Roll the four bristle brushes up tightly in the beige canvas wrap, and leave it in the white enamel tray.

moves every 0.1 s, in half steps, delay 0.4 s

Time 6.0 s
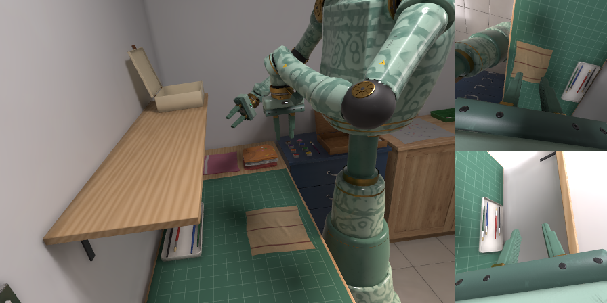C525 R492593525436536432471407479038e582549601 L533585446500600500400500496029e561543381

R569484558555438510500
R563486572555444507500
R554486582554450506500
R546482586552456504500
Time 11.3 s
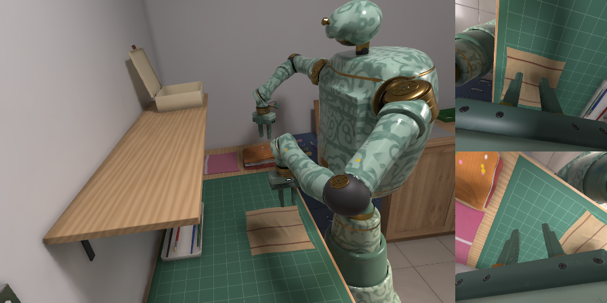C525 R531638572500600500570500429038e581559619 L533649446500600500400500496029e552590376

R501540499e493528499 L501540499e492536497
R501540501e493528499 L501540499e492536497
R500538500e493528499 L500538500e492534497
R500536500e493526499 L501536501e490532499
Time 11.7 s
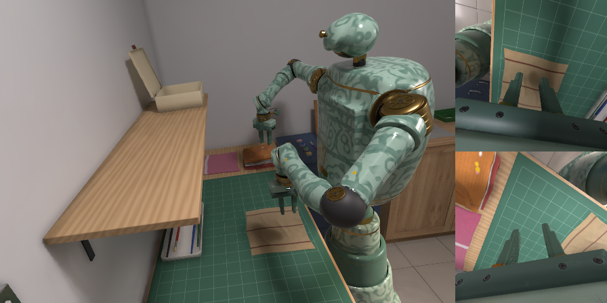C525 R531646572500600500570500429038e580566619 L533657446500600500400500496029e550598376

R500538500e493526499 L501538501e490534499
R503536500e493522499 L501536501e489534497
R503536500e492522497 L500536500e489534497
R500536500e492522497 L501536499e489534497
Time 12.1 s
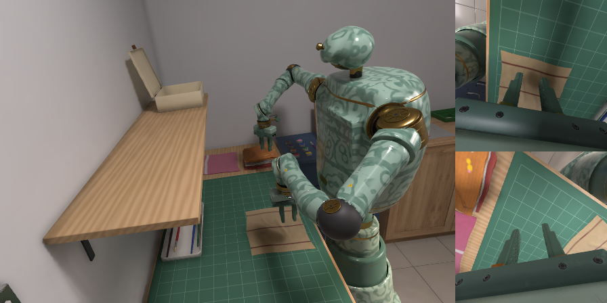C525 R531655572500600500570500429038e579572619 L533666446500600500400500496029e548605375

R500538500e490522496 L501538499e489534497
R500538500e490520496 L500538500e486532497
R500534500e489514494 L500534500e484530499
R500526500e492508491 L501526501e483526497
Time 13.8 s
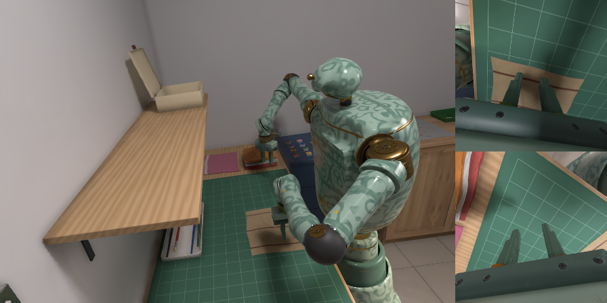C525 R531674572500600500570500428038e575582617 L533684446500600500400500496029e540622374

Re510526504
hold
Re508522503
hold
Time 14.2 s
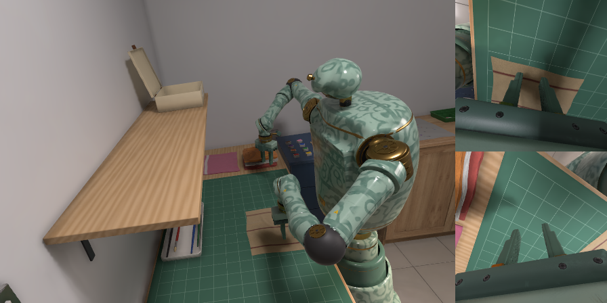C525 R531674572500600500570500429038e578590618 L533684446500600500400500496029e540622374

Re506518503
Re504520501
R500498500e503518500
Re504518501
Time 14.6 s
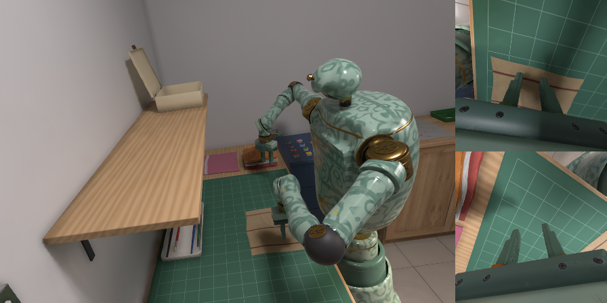C525 R531674572500600500570500429038e580594619 L533684446500600500400500496029e540622374

Re508516503
Re506518500 Le499500501
Re506520500
Re506518500 Le497502500
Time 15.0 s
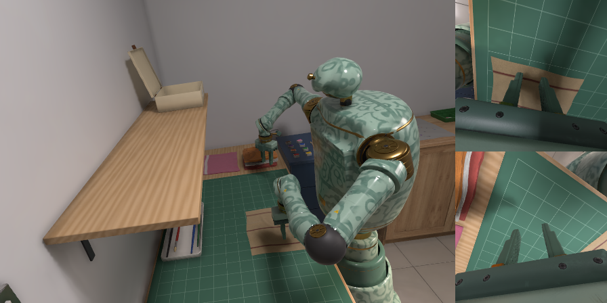C525 R531674572500600500570500429038e582598619 L533684446500600500400500496029e540622374

Re506520500 Le501500501
Re506520497
R501500501e507522499 Le501502501
R501500501e507526496
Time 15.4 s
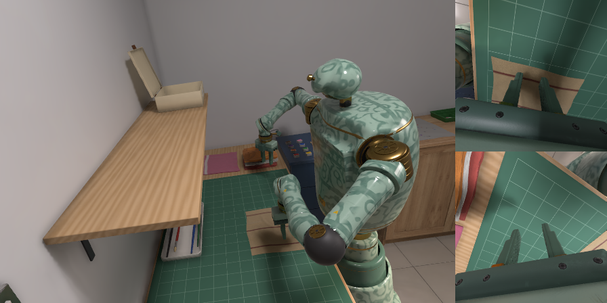C525 R531674572500600500570500429038e583602619 L533685446500600500400500496029e540622374

Re507526496
Re510532496
Re509536494
Re509542492
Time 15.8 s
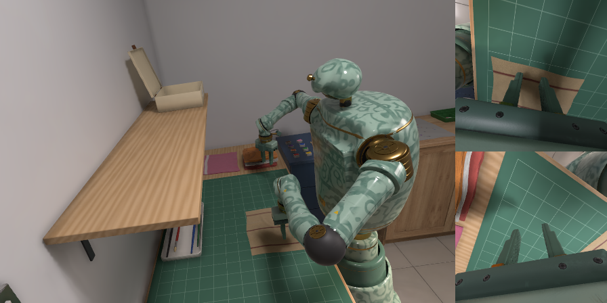C525 R531674572500600500570500429038e585607619 L533684446500600500400500496029e540622374

Re507534493
hold
hold
hold
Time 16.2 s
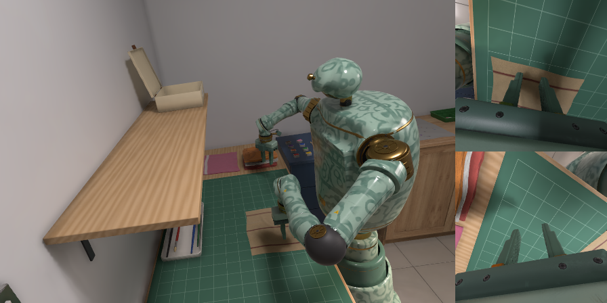C525 R531674572500600500570500429038e587614618 L533684446500600500400500496029e540622374

hold
B500499504
B499498512
B498496522
B497494533
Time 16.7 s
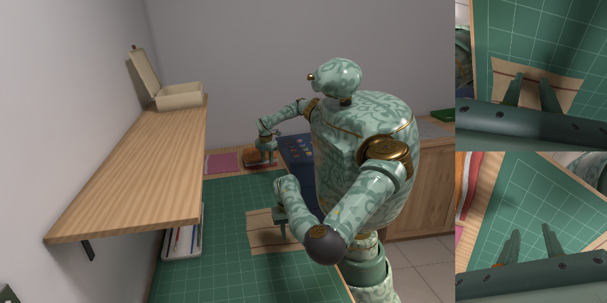C525 R531674572500600500570500429038e588618617 L533684446500600500400500496029e540622374

B496493543
B495491552
B495489559
B494488566
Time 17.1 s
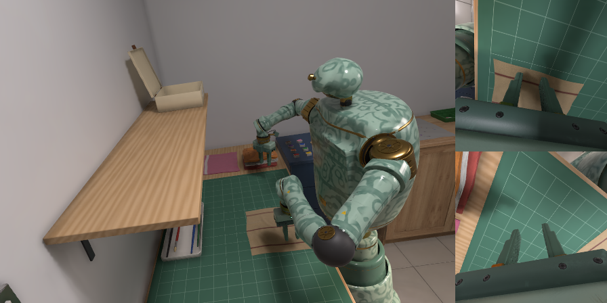C525 R527674570500600500574500432038e583618618 L535684444500600500400500491029e545622373

B494488571
B494487575
B493486577
B493486578
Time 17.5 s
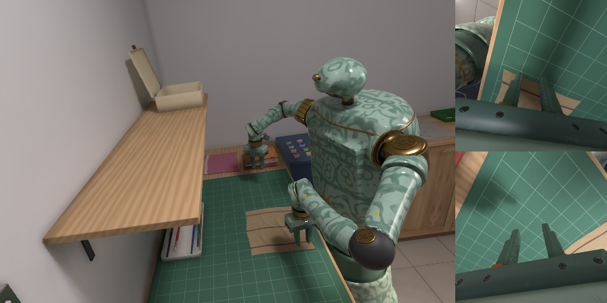C525 R515674559500600500584500445038e564618616 L544684436500600500403500475029e564622368

B494486577
B494487574
B494488570
B494488565
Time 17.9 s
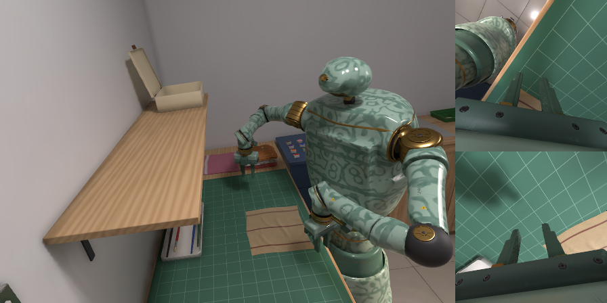C525 R502674541500600500594500466038e537618608 L559684429500600500412500453029e593622367

B495489558
B496491549
B497493540
B497495531
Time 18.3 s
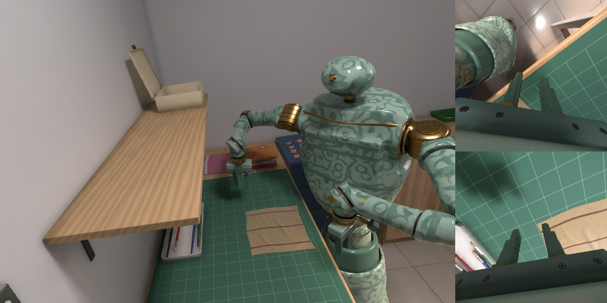C525 R493674522500600500599500488038e512618594 L574684425500600500424500435029e622622372

B498497520
B499499509
hold
hold
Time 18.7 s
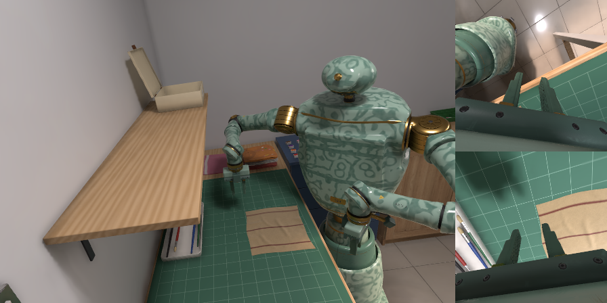C525 R490674509500600500600500502038e497618582 L583684424500600500434500424029e640622380

hold
hold
R492498503501500501500
R475498506504502504500
R455496511506502506500e490476496
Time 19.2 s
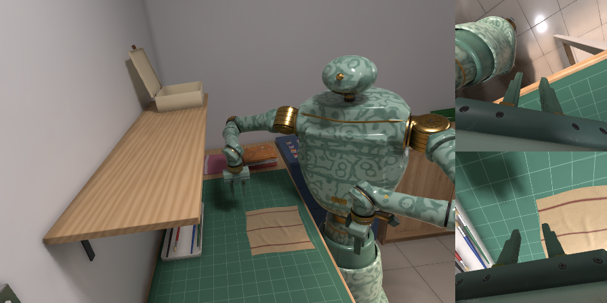C525 R490674506500600500600500505038e494618579 L586684424500600500436500423029e644622382

R435494517508502509500e487470493
R418490517511504511500e480464486
R404482514511504514500e476458482
R395478508511502514500e472458474
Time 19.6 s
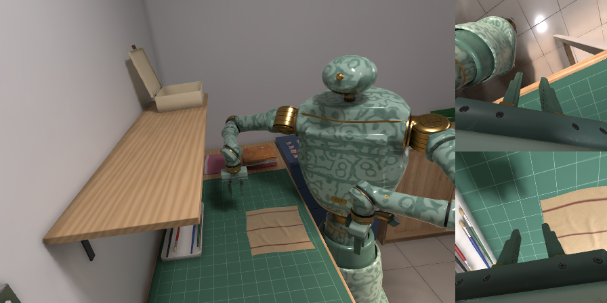C525 R486674507498600502600502504038e494617579 L586684424500600500436500423029e644622382

R390474500510500513500e468462465
R388470487508496514500e463466455
R391472473507494513500e465470445
R400478462503494508500e465484439 Le500500500
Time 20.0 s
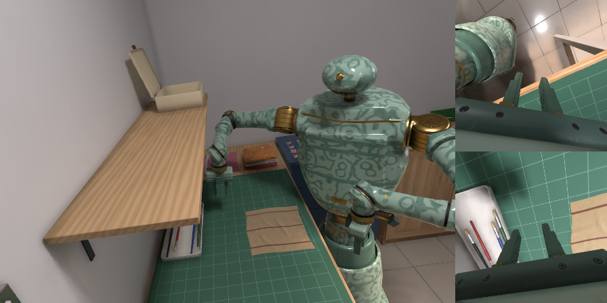C525 R467671511490599510599510502038e490609576 L585684424500600500436500423029e644622382

R410488452499494507500e470500436
R420504442496494501500e470512431
R435518440493494496500e476526433
R452532446492496494500e483536441
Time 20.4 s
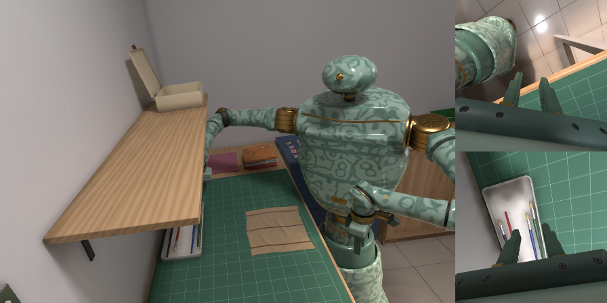C525 R443665507482597515598518506038e482601566 L586684424500600500436500423029e644622382

R469546455490498493500e489544449
R480554463489500489500e494550455
R489560475490502487500e500548463
R496562484490502487500e503544472
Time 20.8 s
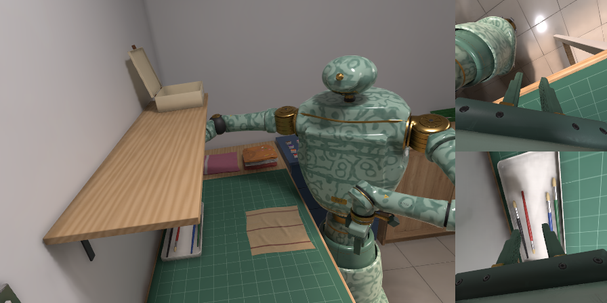C525 R427667495483598511598516509038e476604551 L585684424500600500436500423029e644622382

R501558493492504489500e506540480
R507550499494504491500e504532487
R507536501496504493500e506526492
R504520501
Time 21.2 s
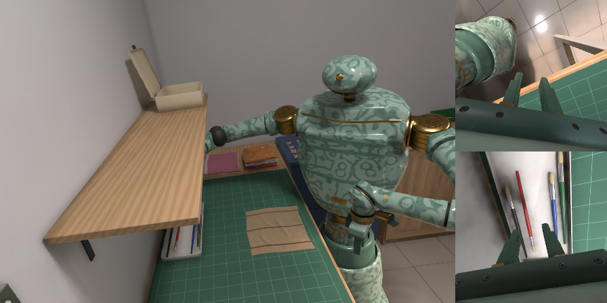C525 R423680488493600504599507508038e474614540 L585684424500600500436500423029e644622382

hold
R500500500500500500500
R500500500
hold
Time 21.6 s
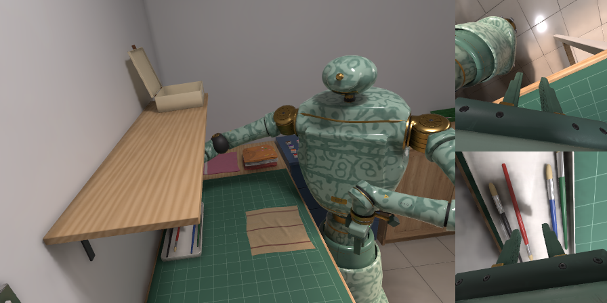C525 R424690488500600500600500504038e475621537 L585684424500600500436500423029e644622382

R500500500500500500489
R487512499
R473528496
R476536496
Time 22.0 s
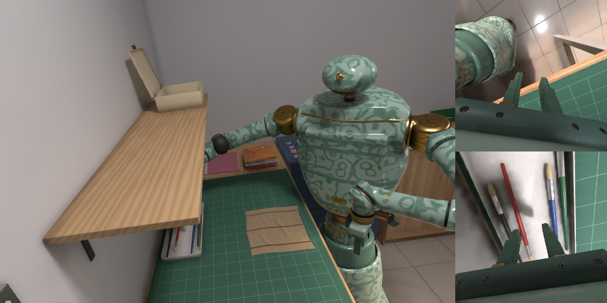C525 R424690487500600500600500504038e476622536 L585684424500600500436500423029e644622382

R487536496
R494534500
R497532500
R500520500
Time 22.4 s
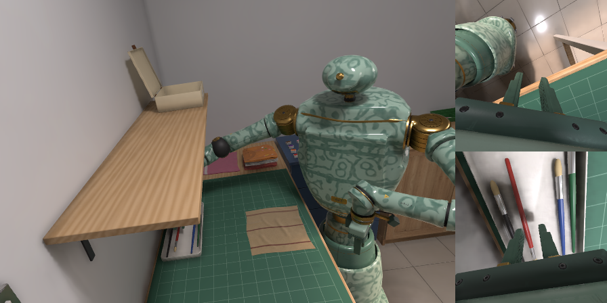C525 R420695487501600500600499504027e476624532 L585684424500600500436500423029e644622382

hold
hold
R501504501500500500473
hold
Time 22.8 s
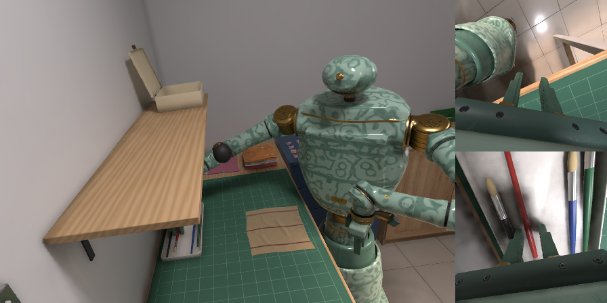C525 R419702486500600500600500504027e477628525 L585684424500600500436500423029e644622382

hold
hold
R500500500
R500480500
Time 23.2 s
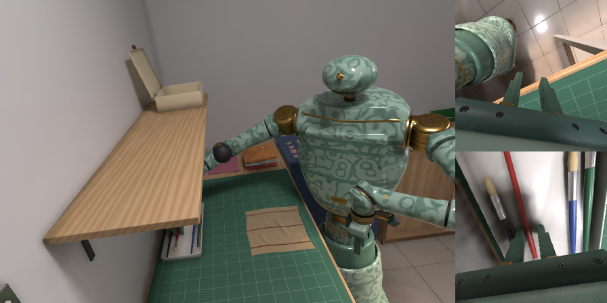C525 R419702486500600500600500504010e477628525 L586684424500600500436500423029e644622382

R500454500
R501442501
R501448501
R500470500
R500490500
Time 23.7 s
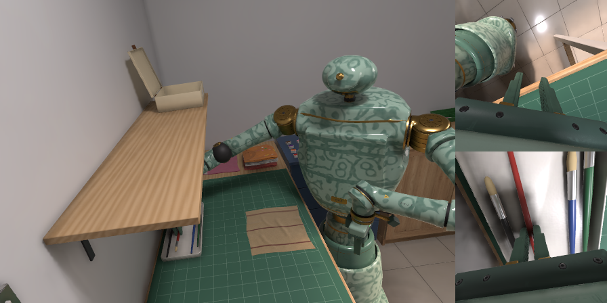C525 R419700486500600500600500504010e477627526 L585684424500600500436500423029e644622382

hold
hold
hold
R535496499
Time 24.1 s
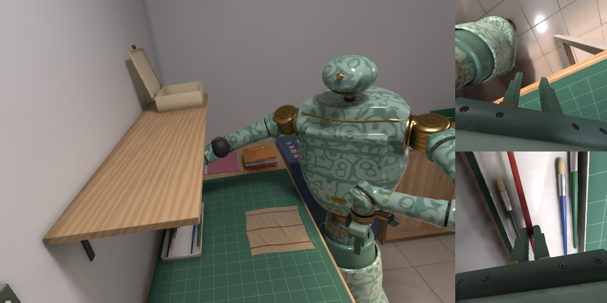C525 R419690486500600500600500504010e475623530 L585684424500600500436500423029e644622382

R572494496500502500500
R595494499
R605494497
R609496496500502497500
R609496496
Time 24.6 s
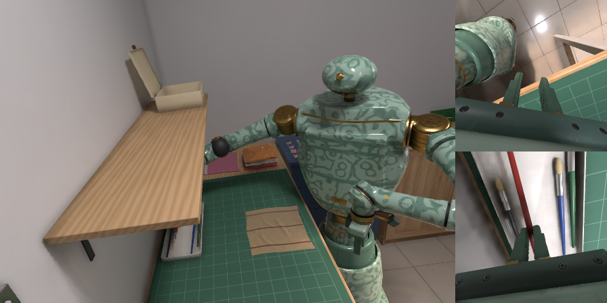C525 R422690486500600500600500504010e475623534 L585684424500600500436500423029e644622382

R610498497500502497500
R610498497
R610498497500502497500
R609500496
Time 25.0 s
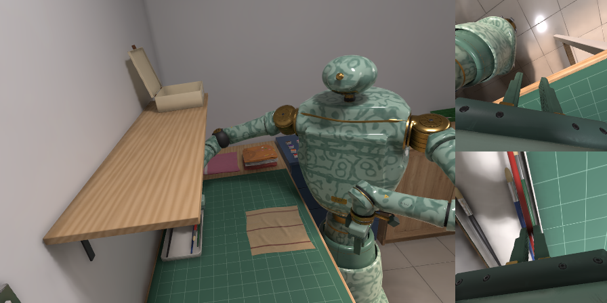C525 R444689485499600500600501503010e477619548 L585684424500600500436500423029e644622382

R610502495500500494500
R612502496500500492500
R612502496500500489500
R612502496500500489500
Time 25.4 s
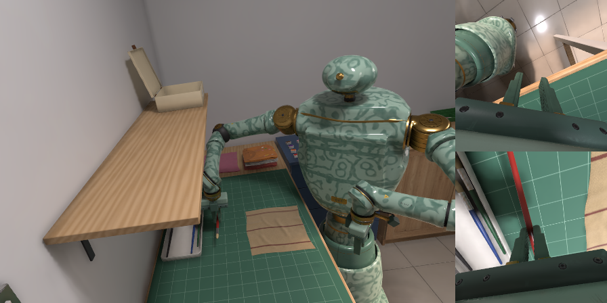C525 R467689485499600500600501501010e478616554 L585684424500600500436500423029e644622382

R612504496501500490500e496522476
R612504496500500492500
R612504496499500490500
R607506497500500489500
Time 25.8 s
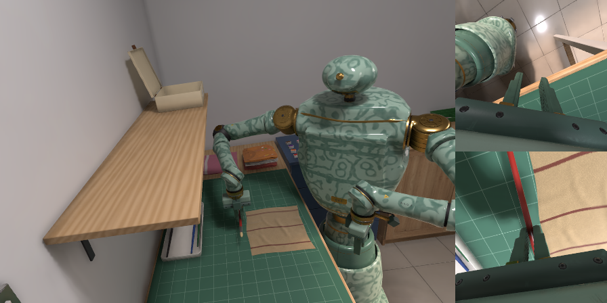C525 R491689484504600500600496501010e479618553 L585684424500600500436500423029e644622382

R592504496500500492500
R571504497500500494500
R540502500
R514500500
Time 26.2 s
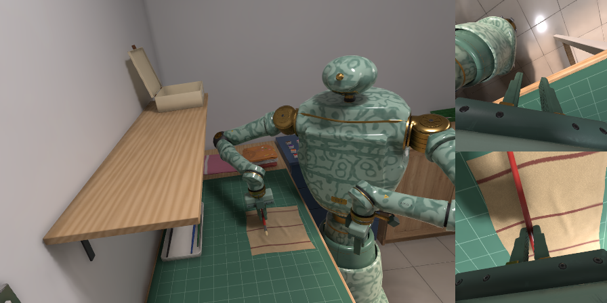C525 R516690483511599500599489501010e479625547 L585684424500600500436500423029e644622382

hold
hold
R508518503
R516534504
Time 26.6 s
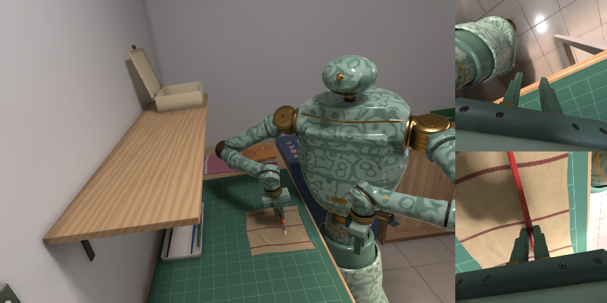C525 R531691482515599500599485501010e480632540 L585684424500600500436500423029e644622382

R513536504
R508534503
R504530501
R501526501
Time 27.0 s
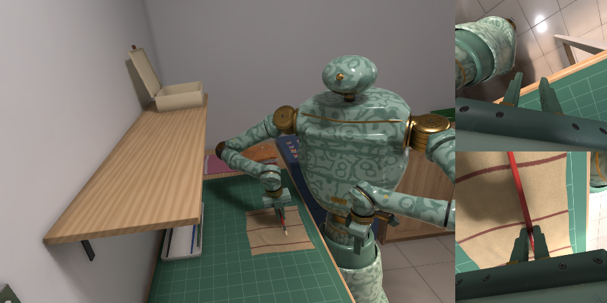C525 R532693482515599500599485501010e480634540 L585684424500600500436500423029e644622382

R500516503
hold
hold
hold
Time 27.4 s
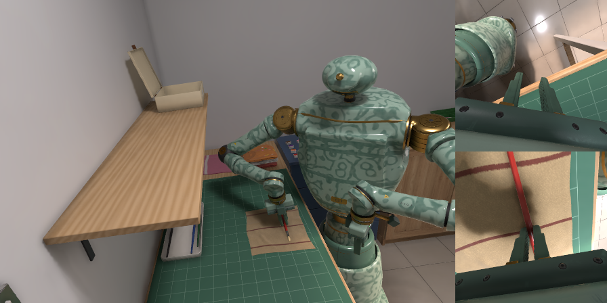C525 R534701483515599500599485501010e483638540 L585684424500600500436500423029e644622382

R500504500501500499512
hold
hold
hold
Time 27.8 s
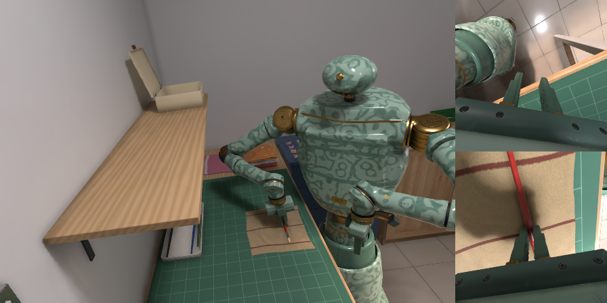C525 R534702483515599500599485501010e483638540 L586684424500600500436500423029e644622382

R494488500
R489456500
R469438500
R435450500499500501500
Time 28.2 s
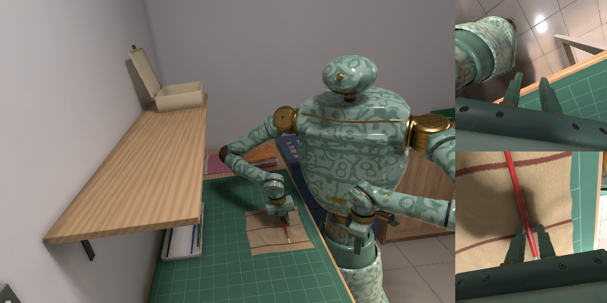C525 R534702483515599500599485501021e483638540 L586684424500600500436500423029e644622382

R408472501500500503500
R395490500501498504500
R393498500500498506500
R393498500
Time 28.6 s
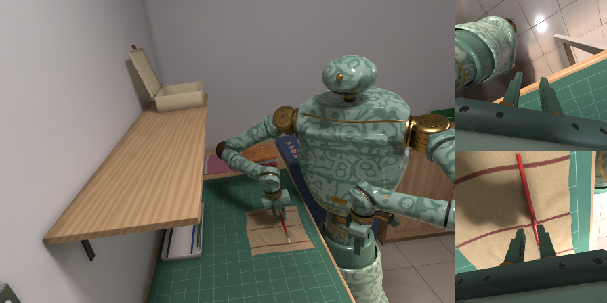C525 R529693483515599500599485501022e480633541 L586684424500600500436500423029e644622382

R393498500500500506500
R393498500
R394500501500498506500
R394500501500498506500
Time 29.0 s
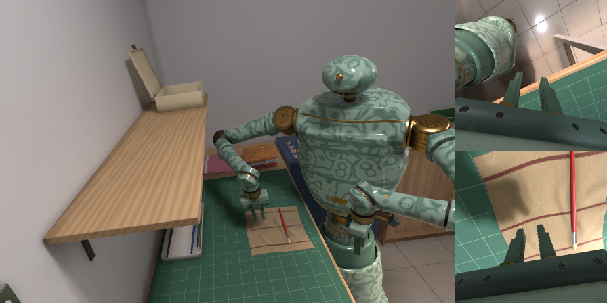C525 R506691483512599500599488502022e478622549 L585684424500600500436500423029e644622382

R394498501500500506500
R394498498499500507500
R395500500499498507500
R395500500500498506500
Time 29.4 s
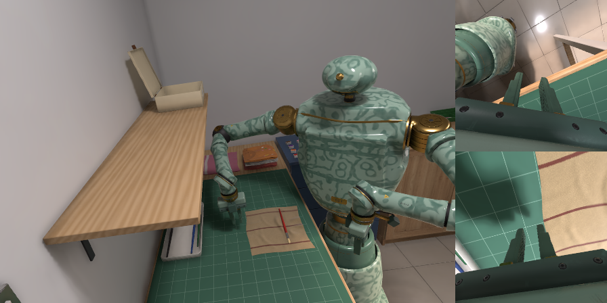C525 R482691483509600500600491503022e478618553 L585684424500600500436500423029e644622382

R394500501500498506500
R394500498500500506500
R394500498501500507500
R394500498501498507500
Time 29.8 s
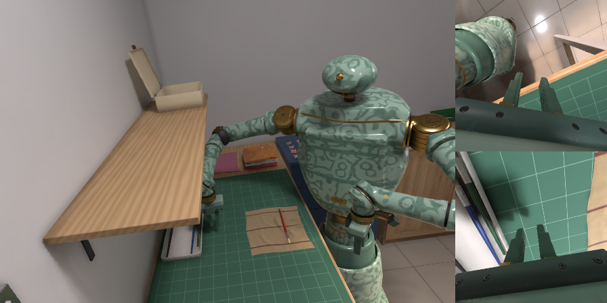C525 R459690483506600500600494504022e478618550 L585684424500600500436500423029e644622382

R404498500500498506500
R421500500500500506500
R448500498
R479500499
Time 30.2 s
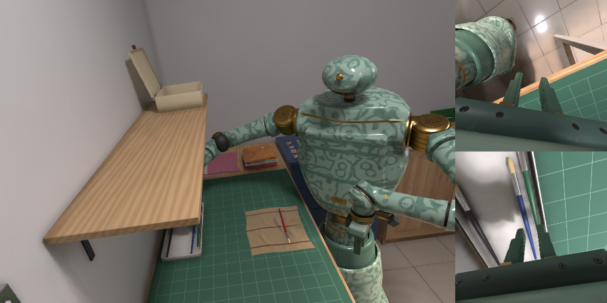C525 R435690483503600500600497504022e476622541 L585684424500600500436500423029e644622382

R497498500501500504500
hold
R500500500
R500500500500500500540
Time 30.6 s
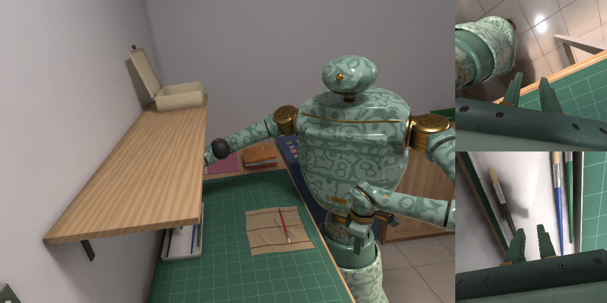C525 R420690483502600500600498505022e475624528 L585684424500600500436500423029e644622382

R500500500500500500540
R500498500500500500537
hold
hold
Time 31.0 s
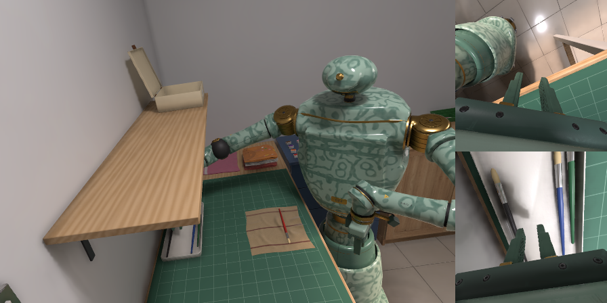C525 R420690483500600500600500505027e475624528 L585684424500600500436500423029e644622382

hold
R499510501
R496530501
R494540500
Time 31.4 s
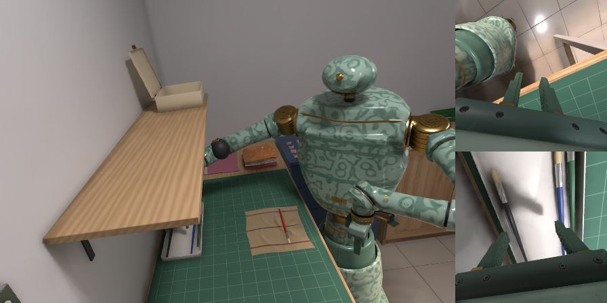C525 R420690483501600500600499505079e475624527 L585684424500600500436500423029e644622382

R496534501
R499526501
R501524501
R500518500
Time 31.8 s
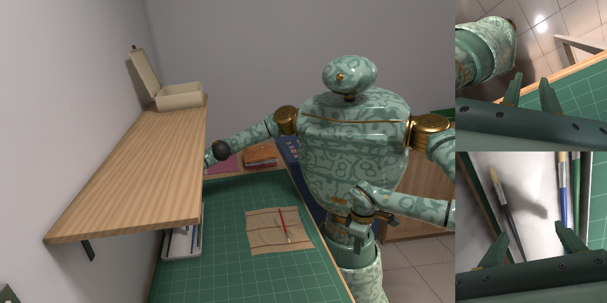C525 R419695483501600500600499505079e476625526 L585684424500600500436500423029e644622382

R500508500
hold
hold
hold
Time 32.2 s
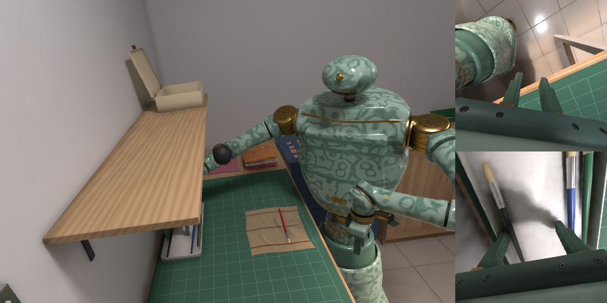C525 R419701483501600500600499505079e477628522 L585684424500600500436500423029e644622382

hold
hold
hold
R501498499
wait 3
R501498501500500500460
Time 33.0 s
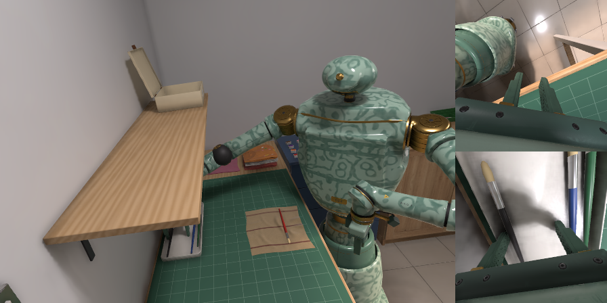C525 R419702483500600500600500505079e477628521 L585684424500600500436500423029e644622382

R501498501500500500460
R500498500500500500460
R500500500500500500461
hold
hold
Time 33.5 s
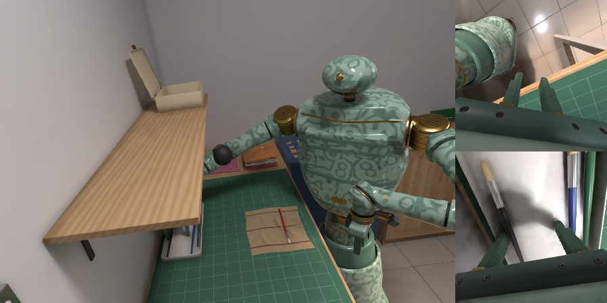C525 R419701482500600500600500505065e477628521 L585684424500600500436500423029e644622382

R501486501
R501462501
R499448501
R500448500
